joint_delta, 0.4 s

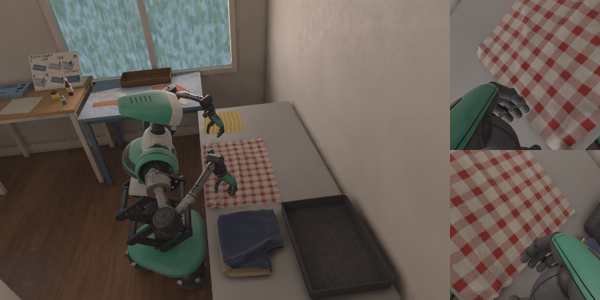R joints 62 83 -33 138 89 -91 39, 372 -250 100, -36 -6 -93, 91 21 -37, 49, tips 15 15 124, 21 79 125, 4 79 125, -13 79 122, -27 82 110. L joints 105 84 -77 137 90 -87 40, 374 244 97, -37 9 -93, -90 21 38, 49, tips 15 -15 124, 21 -79 125, 4 -79 126, -13 -80 121, -28 -81 109. Torso joints 149. Base. Camera 318 -1284 1173, 6 78 -62, 99 -13 -6

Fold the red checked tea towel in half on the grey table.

R548444537430515484371501t500500500i500500500m500500500r500500500l500500500 L520486543426530537350501t500500500i500500500m500500500r500500500l500500500
